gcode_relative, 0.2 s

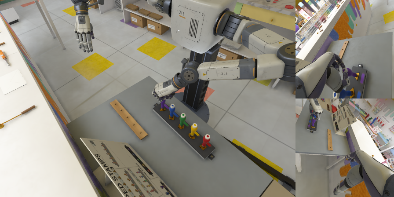R 539 -319 1113, 0 0 -100, 65 76 0, 96, tips 15 -12 123, 21 106 124, 4 106 125, -13 107 122, -28 104 102. L 475 137 966, 3 -2 -100, -64 77 -3, 6, tips 17 -32 106, 18 -61 108, 7 -45 63, -10 -43 56, -22 -42 51. Base. Camera 885 500 1638, -42 -48 -77, -71 70 -5

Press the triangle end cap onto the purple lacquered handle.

T2 G91 G1 X-0.1 Y-0.1 Z4.2 A0.0 B0.0 C0.0 S0.0
